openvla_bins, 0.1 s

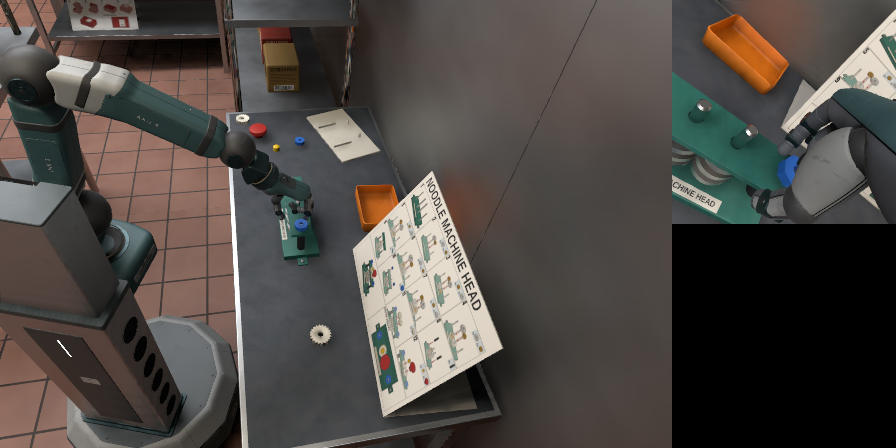R -101 -21 1063, -7 68 73, 100 0 10, 25, tips 15 19 124, 15 76 126, 6 43 74. Base. Camera 883, 7 -68 -73

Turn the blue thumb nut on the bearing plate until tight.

131 131 125 128 130 130 66 128 128 128 128 127 128 128 128 128 128 128 128
